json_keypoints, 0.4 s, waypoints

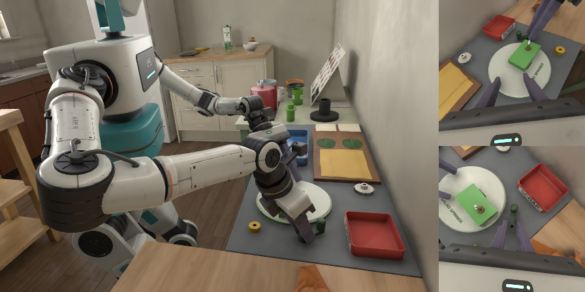R 503 -317 21, 38 18 -91, 42 -91 0, 25. L 508 -112 31, 30 -61 -74, -90 -44 0, 64. Base. Camera 354 -838 497, -4 91 -42, 99 0 -10
{"right": {"points": [457.3, -338.5, 130.2, 493.7, -296.7, 21.4, 512.7, -337.3, 21.4]}, "left": {"points": [472.4, -38.9, 119.2, 470.5, -130.4, 30.8, 546.2, -93.2, 30.9]}, "base": [0.0, 0.0, 0.000]}

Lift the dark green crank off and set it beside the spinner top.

{"right": {"points": [457.3, -338.4, 130.3, 491.0, -291.3, 21.5, 515.0, -342.7, 21.4]}, "left": {"points": [472.0, -39.1, 115.3, 469.9, -129.4, 25.8, 545.7, -92.3, 26.3]}}
